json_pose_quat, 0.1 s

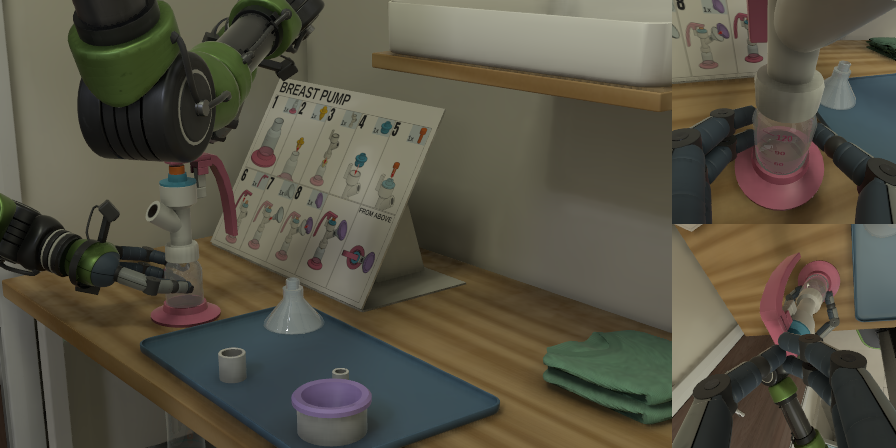R 570 101 1060, -7 46 -88, -48 -79 -38, 0, tips 0 -7 145, 12 4 147, -12 5 146. L 542 137 853, 76 -57 -31, -60 -80 -1, 44, tips 0 30 144, 12 -30 146, -12 -30 146. Base. Camera -460 -938 1334, 75 60 -27, 62 -79 -2
{"right": {"position": [0.570, 0.101, 1.060], "rotation": [0.223, -0.941, 0.235, 0.094], "gripper": 0.000, "thumb": [0.000, -0.007, 0.145], "index": [0.012, 0.004, 0.147], "middle": [-0.012, 0.005, 0.146]}, "left": {"position": [0.542, 0.137, 0.853], "rotation": [0.184, 0.766, -0.258, 0.560], "gripper": 0.044, "thumb": [0.000, 0.030, 0.144], "index": [0.012, -0.030, 0.146], "middle": [-0.012, -0.030, 0.146]}, "base": [0.000, 0.000, 0.000]}

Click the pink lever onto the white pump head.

{"right": {"position": [0.576, 0.114, 1.065], "rotation": [0.085, -0.979, 0.180, 0.036], "thumb": [0.000, 0.007, 0.138], "index": [0.012, -0.007, 0.141], "middle": [-0.012, -0.006, 0.141]}, "left": {"position": [0.541, 0.137, 0.849], "rotation": [0.184, 0.768, -0.258, 0.557], "gripper": 0.029, "thumb": [0.000, -0.003, 0.132], "index": [0.012, 0.000, 0.135], "middle": [-0.012, 0.001, 0.134]}}
